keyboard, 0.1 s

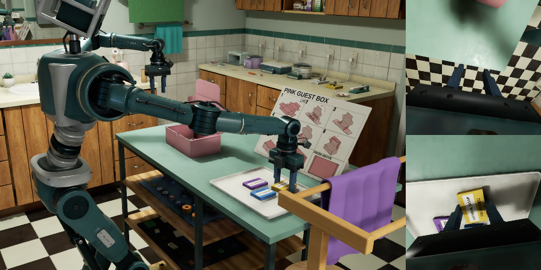R 277 623 1321, 1 100 1, 67 0 -74, 49. L -206 444 1955, -1 100 -1, -84 -1 -55, 44. Base. Camera 641, 0 32 95, 100 0 0

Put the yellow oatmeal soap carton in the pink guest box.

R> r3 x12
